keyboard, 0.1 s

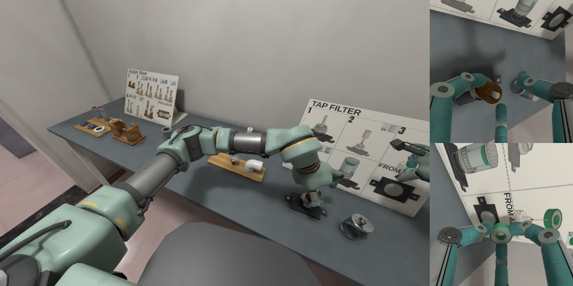R 565 329 258, 42 79 45, 85 -51 10, 27, tips 0 -21 146, 17 11 146, -20 12 146. L 325 397 248, 61 79 2, 79 -61 3, 51, tips 0 33 147, 29 -17 146, -29 -17 146. Base. Head 15 40. Camera 501, 0 64 76, 100 0 0

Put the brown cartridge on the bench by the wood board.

R> x15 L> f1
